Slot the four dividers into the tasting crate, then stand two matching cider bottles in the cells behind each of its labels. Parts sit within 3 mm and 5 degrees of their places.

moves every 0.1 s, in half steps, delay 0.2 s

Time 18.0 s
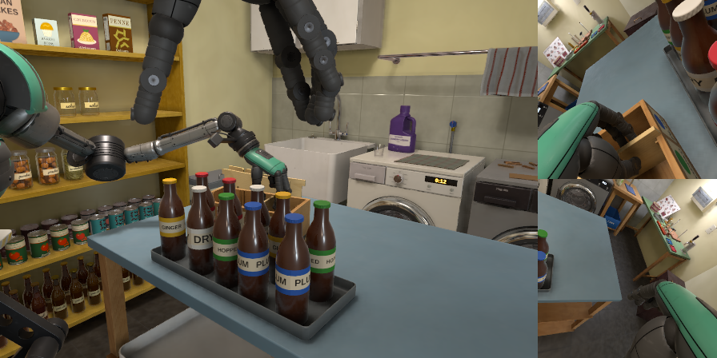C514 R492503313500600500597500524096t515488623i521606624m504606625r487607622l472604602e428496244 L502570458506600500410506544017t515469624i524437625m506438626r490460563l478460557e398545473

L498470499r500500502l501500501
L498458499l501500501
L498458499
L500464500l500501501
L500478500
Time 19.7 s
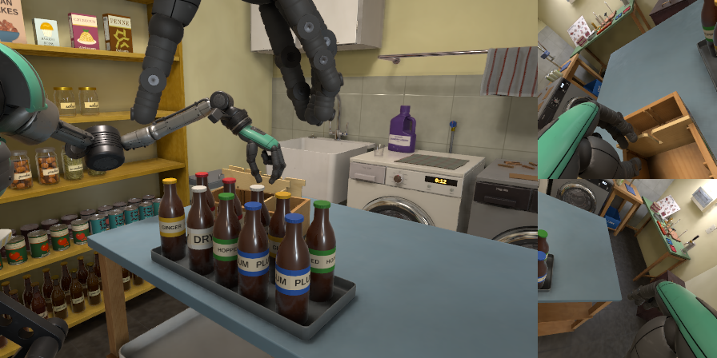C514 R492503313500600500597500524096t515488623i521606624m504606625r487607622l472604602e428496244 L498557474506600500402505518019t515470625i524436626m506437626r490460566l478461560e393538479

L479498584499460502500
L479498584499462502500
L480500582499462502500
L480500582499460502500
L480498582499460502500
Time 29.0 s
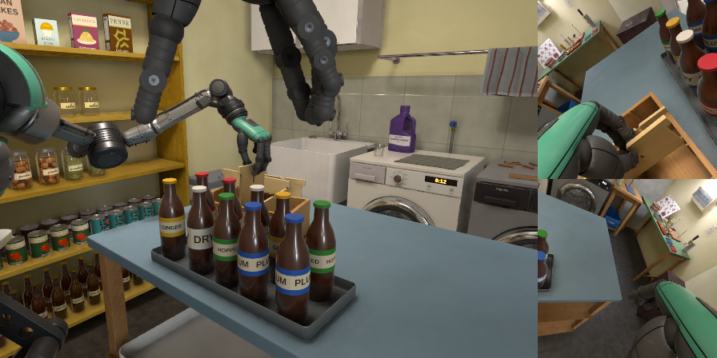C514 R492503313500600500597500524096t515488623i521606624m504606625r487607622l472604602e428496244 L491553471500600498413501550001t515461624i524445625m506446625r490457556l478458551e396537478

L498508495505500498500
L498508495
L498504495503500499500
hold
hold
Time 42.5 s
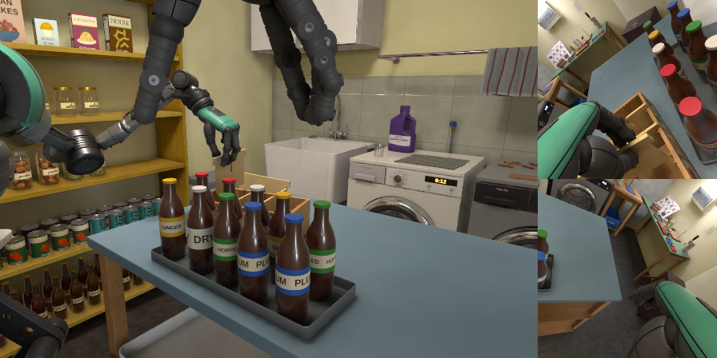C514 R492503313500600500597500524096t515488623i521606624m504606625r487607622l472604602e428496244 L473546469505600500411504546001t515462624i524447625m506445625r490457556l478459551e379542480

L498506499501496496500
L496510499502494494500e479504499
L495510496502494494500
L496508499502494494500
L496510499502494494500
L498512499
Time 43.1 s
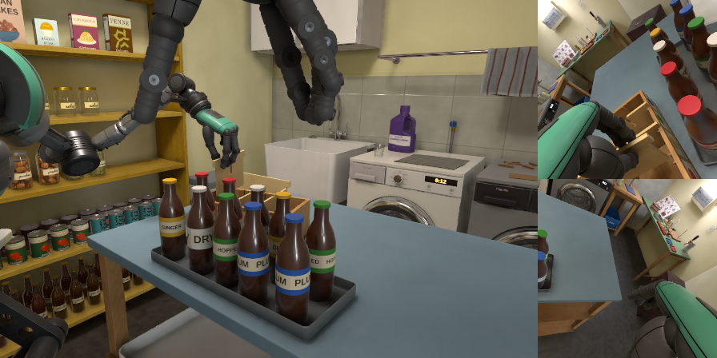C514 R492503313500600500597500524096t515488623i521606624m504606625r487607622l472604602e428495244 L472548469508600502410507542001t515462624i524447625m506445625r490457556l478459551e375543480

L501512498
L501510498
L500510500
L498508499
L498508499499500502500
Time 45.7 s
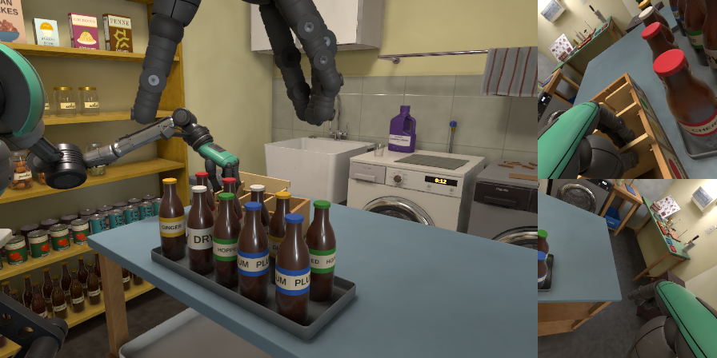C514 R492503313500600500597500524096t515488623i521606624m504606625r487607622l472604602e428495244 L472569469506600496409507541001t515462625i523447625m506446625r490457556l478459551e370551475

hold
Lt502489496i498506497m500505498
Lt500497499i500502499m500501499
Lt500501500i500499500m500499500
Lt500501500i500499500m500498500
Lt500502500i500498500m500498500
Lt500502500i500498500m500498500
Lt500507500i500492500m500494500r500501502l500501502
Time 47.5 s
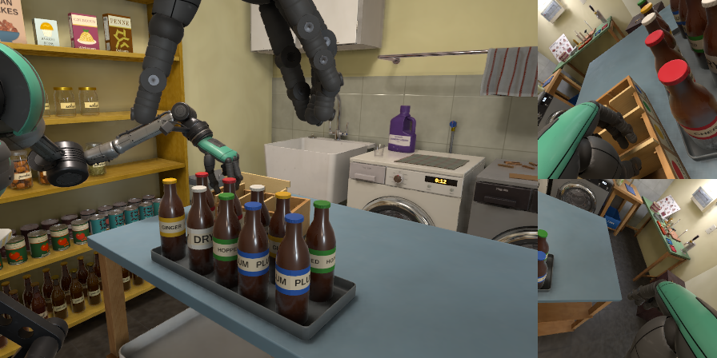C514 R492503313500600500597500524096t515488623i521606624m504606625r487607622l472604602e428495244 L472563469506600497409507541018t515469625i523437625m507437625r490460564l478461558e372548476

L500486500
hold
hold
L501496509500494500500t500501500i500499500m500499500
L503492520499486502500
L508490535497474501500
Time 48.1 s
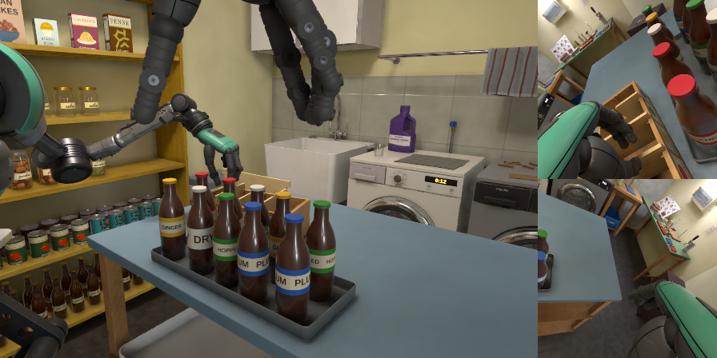C514 R492503313500600500597500524096t515488623i521606624m504606625r487607622l472604602e428495244 L472559470506600497408507540018t515470625i523437625m507437625r490460566l479461559e373547477

L511492545499466502500
L513494552499464502500
L512494554499462502500
L514496554499462502500
L513498552501462503500
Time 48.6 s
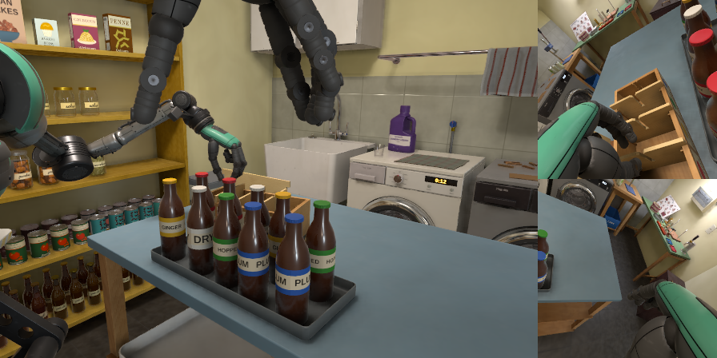C514 R492503313500600500597500524096t515488623i521606624m504606625r487607622l472604602e428495244 L475557482505600497401505512019t515470625i523436625m507436626r490460566l479461559e374545479

L513498552502462501500
L512498554500462500500
L512498554499462502500
L512500554499462502500
L514500554501460503500
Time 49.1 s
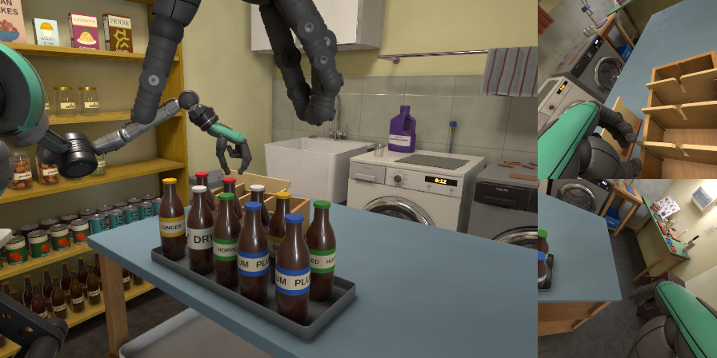C514 R492503313500600500597500524096t515488623i521606624m504606625r487607622l472604602e428495244 L478557496504600499403503478019t515470625i523436625m507436626r490460566l479461559e377543479

L515500552501460503500
L513498552499462502500
L513500552499462502500
L512500554501462503500
L512498554501462503500
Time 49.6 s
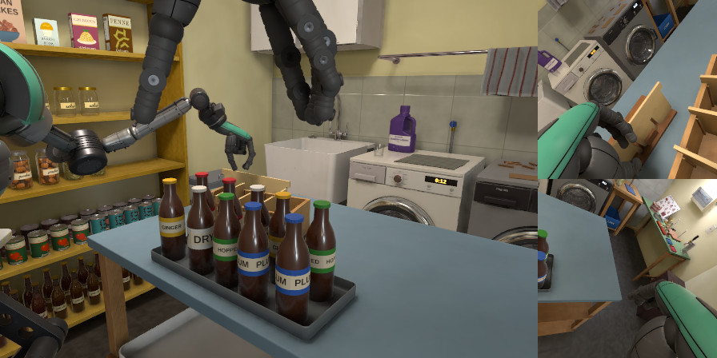C514 R492503313500600500597500524096t515488623i521606624m504606625r487607622l472604602e428495244 L482557508502600499414501448019t515470625i523436625m507436626r490460566l479461559e384541480

L513498552499464502500
L512502547500466500500
L509512533502476501500
L504520518502486501500
L502516507
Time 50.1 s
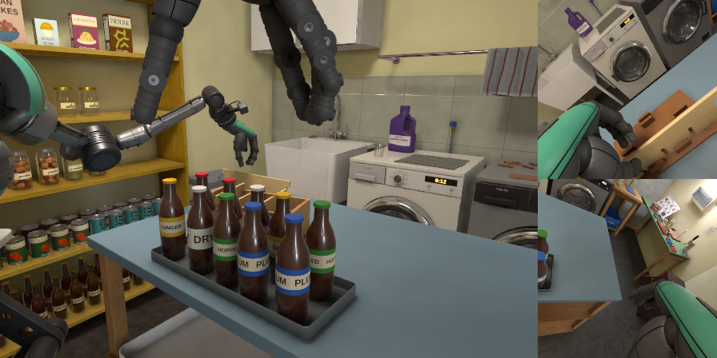C514 R492503313500600500597500524096t515488623i521606624m504606625r487607622l472604602e428495244 L485557521501600499435500424019t515470625i523436625m507436626r490460566l479461559e393539479

L499506502500498500500
hold
hold
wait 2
L500510500
L501522498
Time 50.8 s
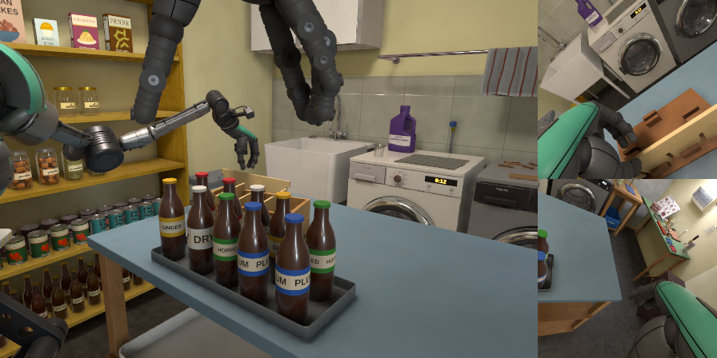C514 R492503313500600500597500524096t515488623i521606624m504606625r487607622l472604602e428495244 L485560523500600500438500421019t515470625i523436625m507436626r490460566l479461559e393539478

L501532498
L501536498
L502534501
L500530500
L500518500
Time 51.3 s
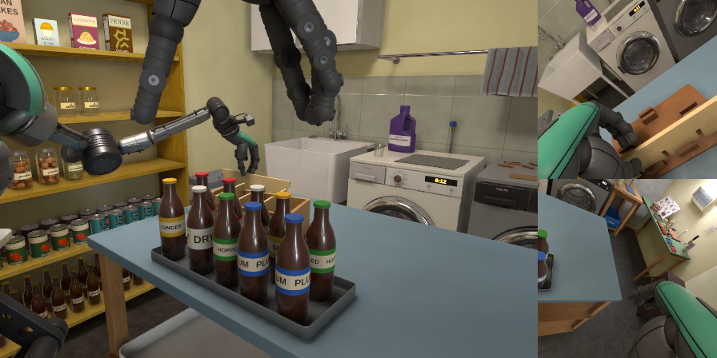C514 R492503313500600500597500524096t515488623i521606624m504606625r487607622l472604602e428495244 L485568522500600500438500421019t515470625i523436625m507436626r490460566l479461559e392542477

hold
hold
hold
Lt500494500i500505500m500506500
hold
Lt500494500i500505500m500506500
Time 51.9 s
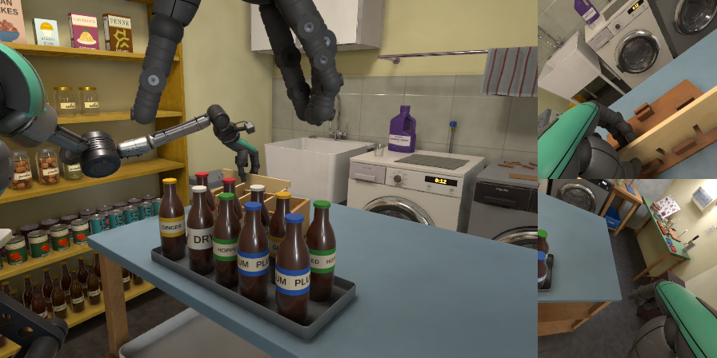C514 R492503313500600500597500524096t515488623i521606624m504606625r487607622l472604602e428495244 L485570522500600500438500421018t515470625i523437625m507437626r490460566l479461559e392543477

Lt500494500i500505500m500506500
Lt500495500i500505500m500506500
Lt500495500i500505500m500506500
Lt500499499i500506500m500501499
Lt500493498i500502499m499503498
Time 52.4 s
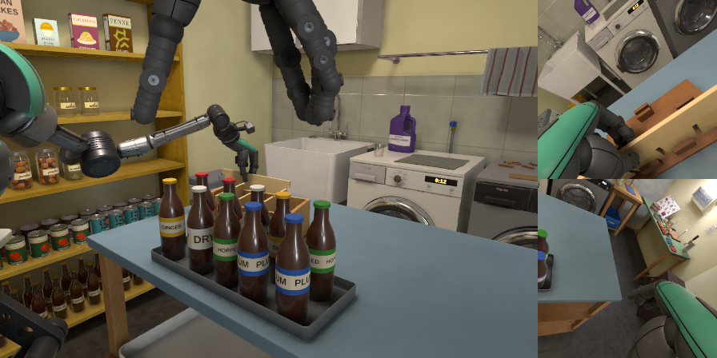C514 R492503313500600500597500524096t515488623i521606624m504606625r487607622l472604602e428495244 L485570522500600500438500421003t515463625i524445626m507445627r490460566l479461559e392543477

Lt501486496i499504498m499506497r500500498l500500498
Lt502480493i498506497m499509496r500500497
Lt502480492i498508496l501500497
Li498509496m499510495r500500497
Lt502481493m499511495r500500497l501499497
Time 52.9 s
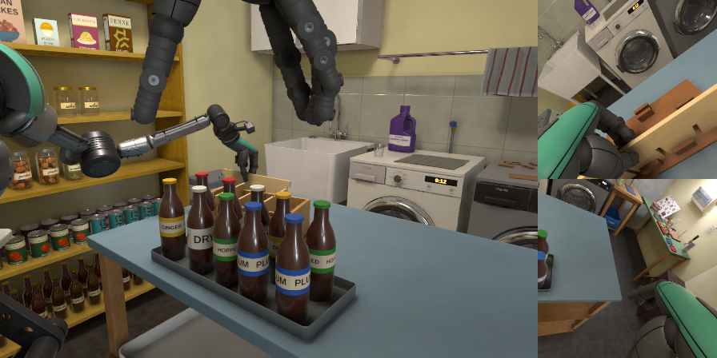C514 R492503313500600500597500524096t515488623i521606624m504606625r487607622l472604602e428495244 L485570522500600500438500421000t515461625i524445625m507445626r490460563l479461557e392543477

hold
Lm499510495r500500497l500500498
L500488500m499510495l500500498
L500468500r500499497l500500498
L499438497
L500408496
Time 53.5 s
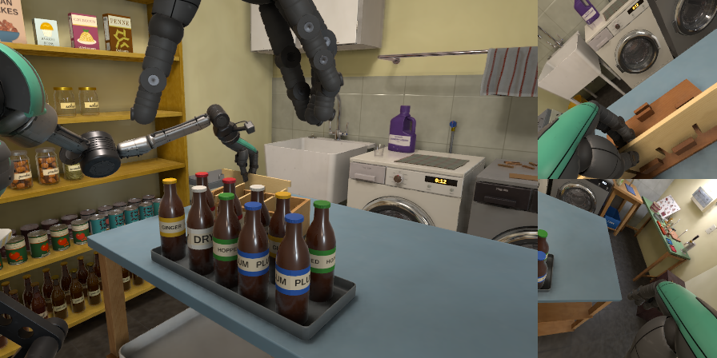C514 R492503313500600500597500524096t515488623i521606624m504606625r487607622l472604602e428495244 L485569522500600500438500421000t515461625i524445625m506446626r490460559l479460554e392542477

L498392482500498500500t502480492r499499498l500499499
L499392463500496500500
L497410439501494498500
L497432416501490498500
L498456397501488498500r500498499l500499499
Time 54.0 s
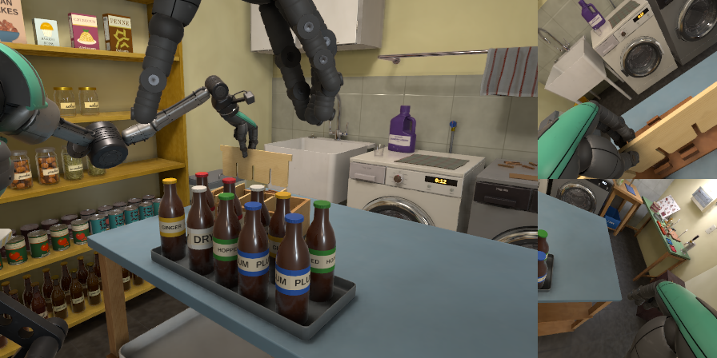C514 R492503313500600500597500524096t515488623i521606624m504606625r487607622l472604602e428495244 L485543515501600500440501420000t515461625i524445625m507446626r490458556l478459552e397536479

L500478387501488498500
L498494384499488497500
L497500382498488499500
L498504390498488499500e522508482
L500508402499490497500e503474514
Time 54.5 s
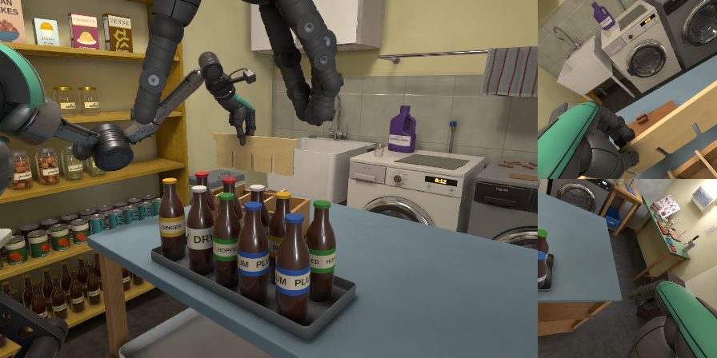C514 R492503313500600500597500524096t515488623i521606624m504606625r487607622l472604602e428495244 L485537487503600501450503414000t515461625i524445625m507446626r490457556l478458551e403540474

L499516434e489460530
L497526469497496501500e489478519
L499524491497498501500
L501514498
hold
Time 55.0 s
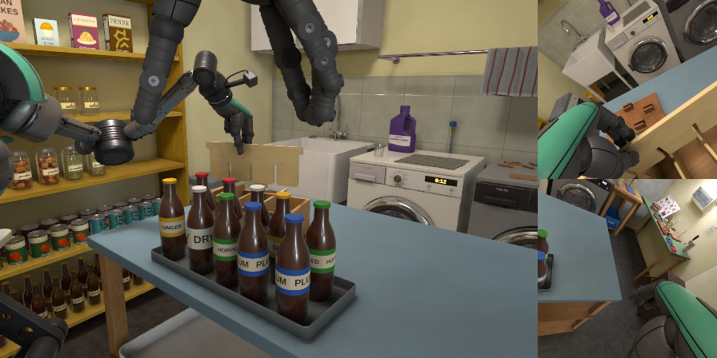C514 R492503313500600500597500524096t515488623i521606624m504606625r487607622l472604602e428495244 L484540473504600502455503411000t515461625i524445625m507446626r490457556l478458551e402535477

hold
hold
L500504500500502500500
L500510500501504503500
L500514500501504503500
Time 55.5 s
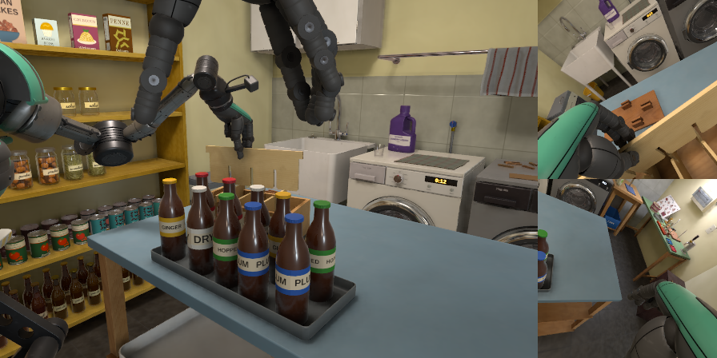C514 R492503313500600500597500524096t515488623i521606624m504606625r487607622l472604602e428495244 L484542473504600501454503411000t515461625i524445625m507446626r490457556l478458551e401536477

L500514500500504500500
L499516502
L497516501499500497500
L497516501498500495500
L498512499
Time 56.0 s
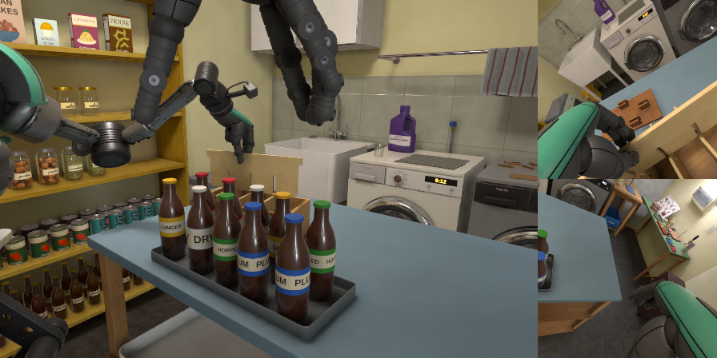C514 R492503313500600500597500524096t515488623i521606624m504606625r487607622l472604602e428495244 L484546473503600501452503412000t515461625i524445625m507446626r490457556l478458551e399537477

L500508500
L500502500
hold
hold
hold
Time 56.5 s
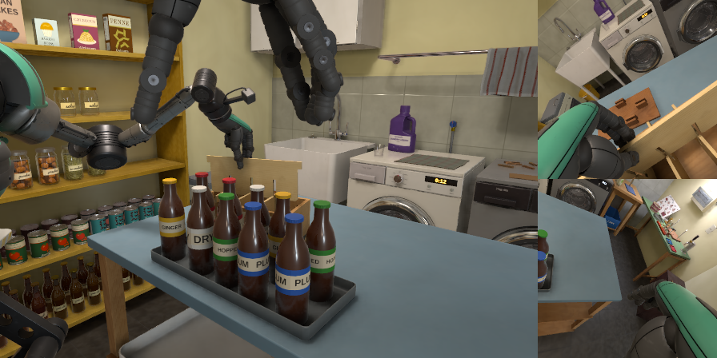C514 R492503313500600500597500524096t515488623i521606624m504606625r487607622l472604602e428495244 L484548473505600501452503412000t515461625i524445625m507446626r490457556l478458551e398538477

L498502499
L497506501
L499510502
L500510500
L500510500
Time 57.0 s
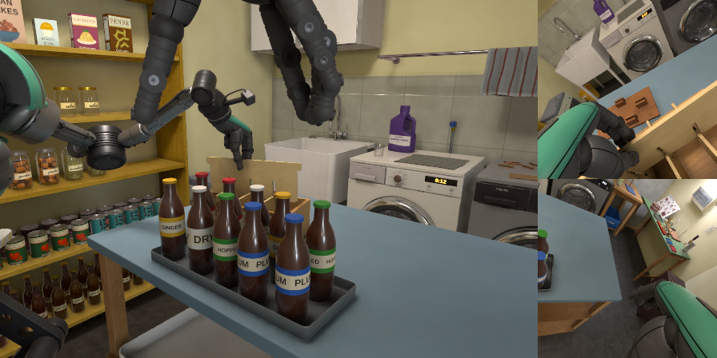C514 R492503313500600500597500524096t515488623i521606624m504606625r487607622l472604602e428495244 L484549473505600500452503412000t515461625i524445625m507446626r490457556l478458551e397539477

L500508500
L497508501
L497506501
L498506499501500503500
L503508499
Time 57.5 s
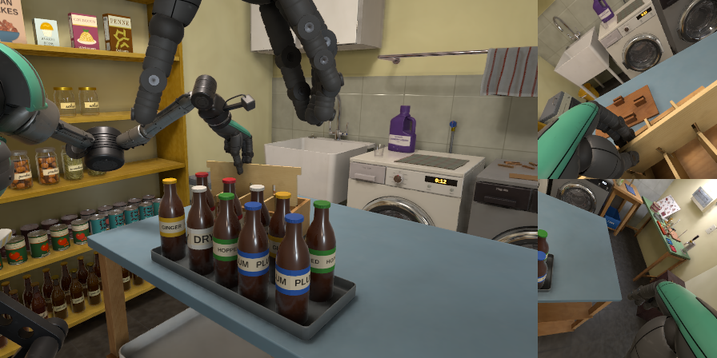C514 R492503313500600500597500524096t515488623i521606624m504606625r487607622l472604602e428495244 L484552473505600501452503412000t515461625i524445625m507446626r490457556l478458551e396540477

L503510497501500503500
L503510497501500503500
L503510499
L502510501
L500510500
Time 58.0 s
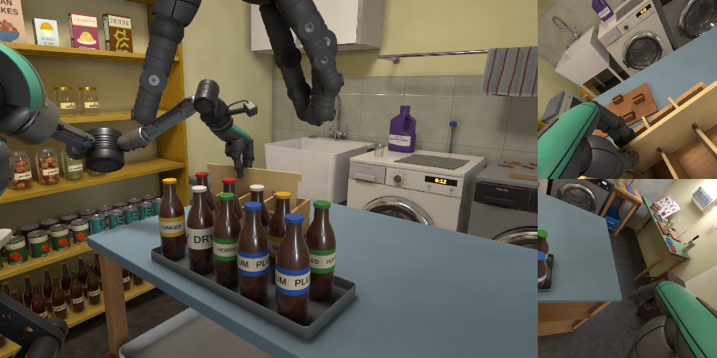C514 R492503313500600500597500524096t515488623i521606624m504606625r487607622l472604602e428495244 L485555473503600502452503412000t515461625i524445625m507446626r490457556l478458551e397540477

L498510499
L500510500
L500510500
L500510500
L498512499
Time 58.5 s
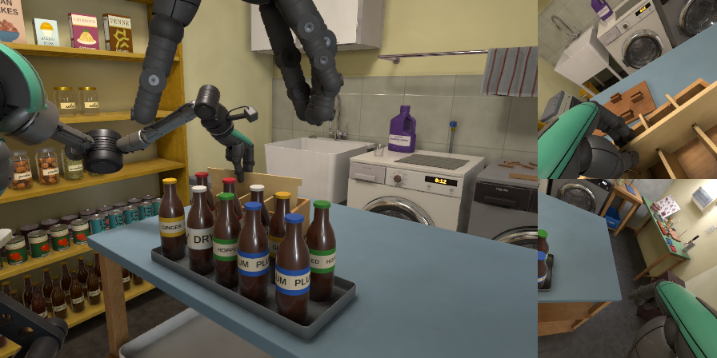C514 R492503313500600500597500524096t515488623i521606624m504606625r487607622l472604602e428495244 L485558473503600502452503412000t515461625i524445625m507446626r490457556l478458551e396541476

L500512500
L500508500
L500504500
Lt501481492i498510496
hold
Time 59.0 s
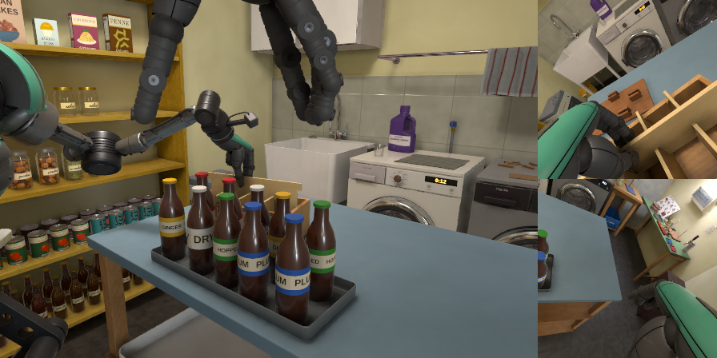C514 R492503313500600500597500524096t515488623i521606624m504606625r487607622l472604602e428495244 L484560473503600502452503412000t515461625i524445625m507446626r490457556l478458551e395542476

hold
L498512499
L498526499
L498536499
L500536500
L500530500e491502501
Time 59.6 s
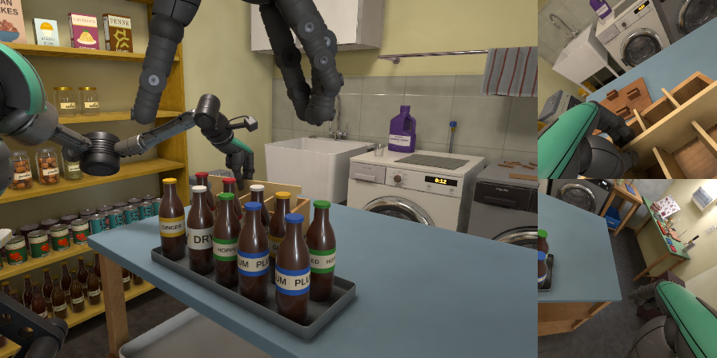C514 R492503313500600500597500524096t515488623i521606624m504606625r487607622l472604602e428495244 L484565473503600502452503412000t515461625i524445625m507446626r490457556l478458551e393543476

L498520499
hold
L498502499
hold
hold
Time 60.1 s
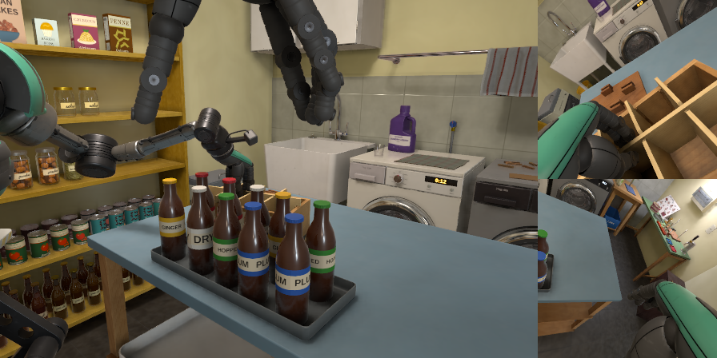C514 R492503313500600500597500524096t515488623i521606624m504606625r487607622l472604602e428495244 L484570473503600502452503412000t515461625i524445625m507446626r490457556l478458551e392544476

Lt500490497i499505498m500505498
Lt500499500i500501500m500501500
Lt500501500i500499500m500499500
Lt500501500i500498500m500498500
L500500500t500502499i500498499m500498499
Lt500502500i500497500m500497500
Lt500506499i500493500m500493499r500502504l500501503
Li500495501
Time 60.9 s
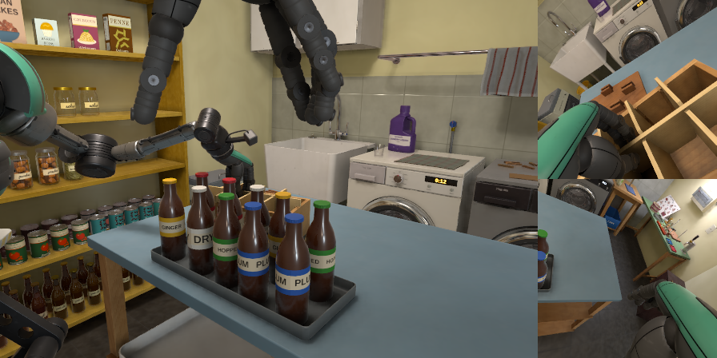C514 R492503313500600500597500524096t515488623i521606624m504606625r487607622l472604602e428495244 L484570473503600502452503412006t515464625i524443625m507443626r490457556l478458551e392544476

Lt500504500r500502507l501502506
Lm499499500r500500504l500501503
L500494500r500500503l500500503
L500482500r500500502l500500502
L500470500r500500502
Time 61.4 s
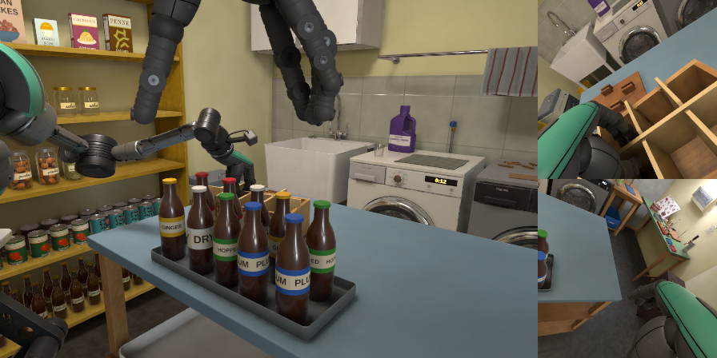C514 R492503313500600500597500524096t515488623i521606624m504606625r487607622l472604602e428495244 L484569473503600502452503412017t515469625i524437626m506437625r490459562l478460557e392544476

L500458500r500500502
L500458500r500500502l501500501
L500464500
L500478500r500501501
L498490499r500501501l500501501
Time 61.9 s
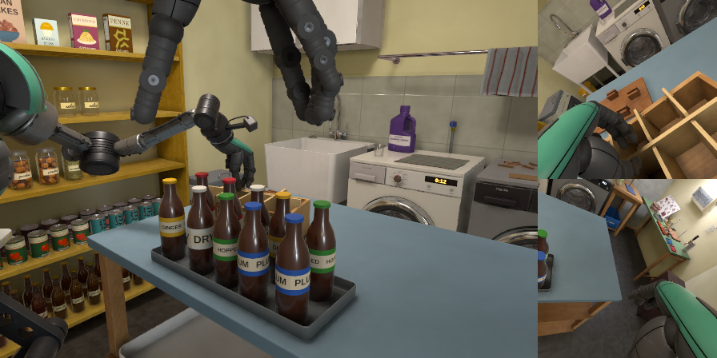C514 R492503313500600500597500524096t515488623i521606624m504606625r487607622l472604602e428495244 L484561473503600502452503412017t515469625i524437626m506437625r490459565l479460559e394542477

hold
hold
hold
L501480498t500505499i499495499m500495500
L499460497500502500500t500510499i499489499m500489500
L492432488500508500500t500512500i500487500m500487500
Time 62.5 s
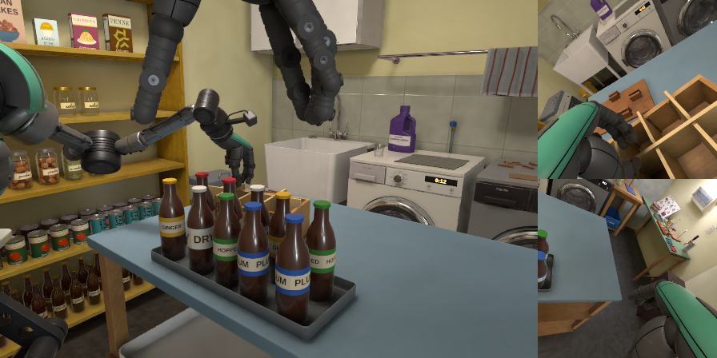C514 R492503313500600500597500524096t515488623i521606624m504606625r487607622l472604602e428495244 L484558473503600502452503412018t515470625i524437626m506437625r490460566l478461559e395541477

L484418479501516503500
L476422468501526503500
L469442458499534502500i500499500e489478517
L466462455499538502500e474476524
L466478455499538502500e467472526
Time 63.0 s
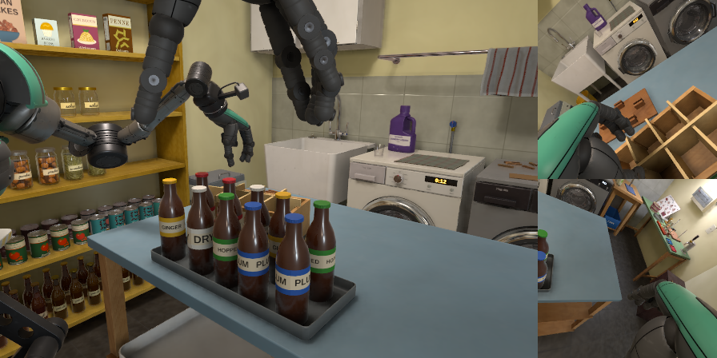C514 R492503313500600500597500524096t515488623i521606624m504606625r487607622l472604602e428495244 L480542467502600502440503420043t515482624i524424626m506424625r490460566l478461559e397536479

L466490455499536502500e460470526
L464498453499536502500e457470524
L464502453499538502500e459476519
L466502453499538504500
L467500456499536504500
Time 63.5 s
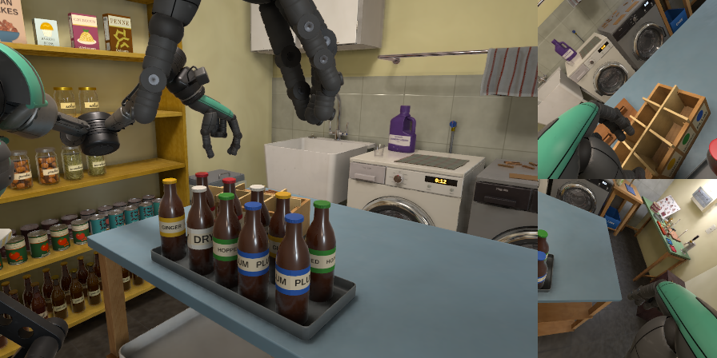C514 R492503313500600500597500524096t515488623i521606624m504606625r487607622l472604602e428495244 L470538454501600501415502447043t515482625i524424626m506424625r490460566l478461559e387529485

L472502462497532501500
L480512473497522501500
L489520485499512502500
L496514494
hold
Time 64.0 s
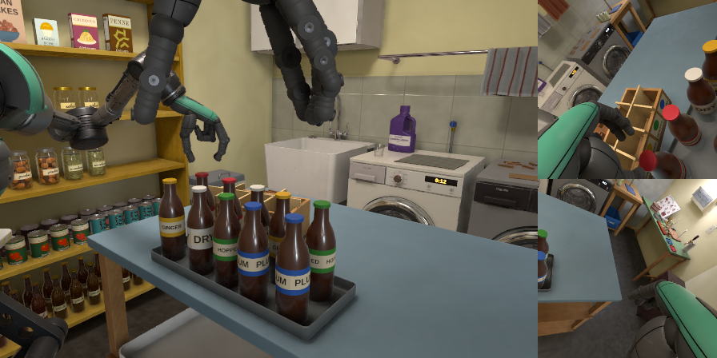C514 R492503313500600500597500524096t515488623i521606624m504606625r487607622l472604602e428495244 L464540446500600500405500469043t515482625i524424626m506424625r490460566l478461559e380528487

L500500500498500499500
hold
L500500500
L500502500
L500510500
